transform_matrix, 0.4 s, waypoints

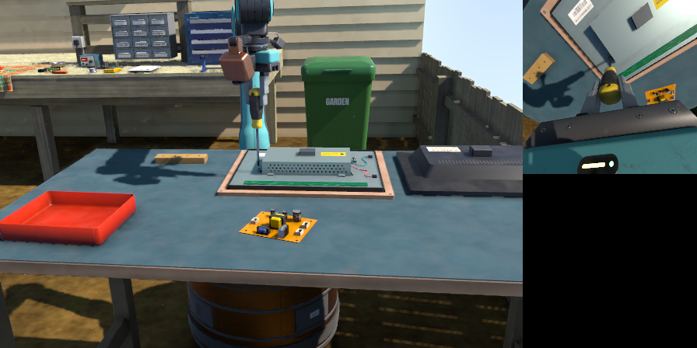R 488 71 1056, 1 -1 -100, 41 91 -1, 31. Base. Camera 1706 240 1296, -93 -12 -33, -12 99 -4
matrix: -0.912 0.411 0.011 0.488 0.411 0.912 -0.012 0.071 -0.015 -0.006 -1.000 1.056; gripper: 0.031
base: 0.000 0.000 0.000

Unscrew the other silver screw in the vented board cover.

matrix: -0.120 0.993 -0.004 0.490 0.993 0.120 -0.014 0.072 -0.013 -0.006 -1.000 1.056; gripper: 0.000
